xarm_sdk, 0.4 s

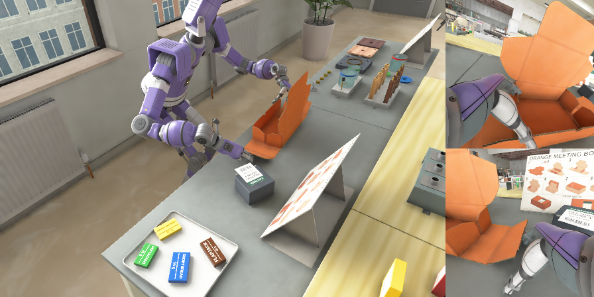R 496 -282 20, 6 56 -83, 100 -10 1, 96, tips 15 -9 124, 24 102 125, 6 102 126, -10 40 66. L 552 128 79, -1 -79 -61, -100 2 0, 96, tips 14 18 120, 24 -97 126, 6 -106 125, -10 -40 66. Base. Camera 969 -1257 925, -39 68 -62, 88 48 -3
right.set_servo_cartesian([495.7, -281.6, 20.1, 179.2, -34.0, 84.9])
right.set_gripper_position(850)
right.move_thumb(15.0, -9.0, 124.0)
right.move_index(23.8, 102.3, 125.5)
right.move_middle(6.3, 102.3, 125.6)
right.move_ring(-10.0, 40.0, 66.1)
left.set_servo_cartesian([552.2, 127.7, 79.0, -179.6, -52.1, -91.2])
left.set_gripper_position(850)
left.move_thumb(14.3, 18.0, 119.6)
left.move_index(23.8, -97.1, 126.2)
left.move_middle(6.1, -106.1, 125.3)
left.move_ring(-9.8, -40.4, 66.0)
base.move(0.0, 0.0, 0.0)

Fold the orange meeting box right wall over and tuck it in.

right.set_servo_cartesian([498.8, -240.7, 22.2, 177.2, -28.9, 85.5])
right.set_gripper_position(845)
right.move_thumb(15.0, -9.1, 124.7)
right.move_index(23.2, 102.4, 125.8)
right.move_middle(6.4, 102.4, 125.6)
right.move_ring(-9.9, 39.8, 65.8)
left.set_servo_cartesian([552.2, 127.8, 75.5, -180.4, -52.0, -90.7])
left.move_thumb(12.7, 15.4, 120.0)
left.move_index(18.8, -99.1, 126.2)
left.move_middle(8.1, -101.9, 126.1)
left.move_ring(-10.0, -40.3, 66.3)
base.move(-0.1, 0.0, 0.0)
